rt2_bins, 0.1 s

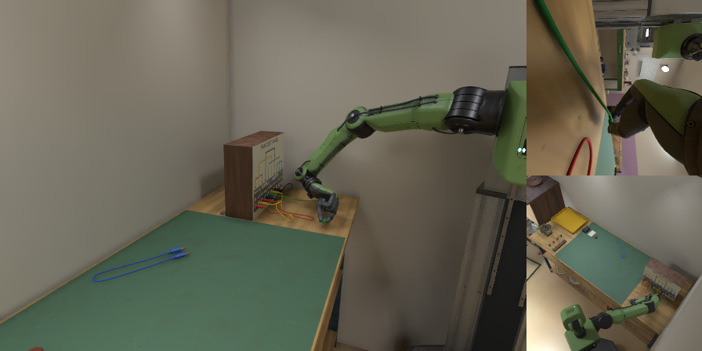R 211 -503 29, 76 35 -55, -29 94 20, 0, tips 12 37 125, 16 58 126, 7 44 65, -10 41 57. Base. Camera 1085 33 478, -70 -66 -28, -69 72 1

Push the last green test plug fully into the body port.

0 133 128 136 132 124 133 255 128 128 128 128 128 128 128 128 128 128 129 128 128 128 128
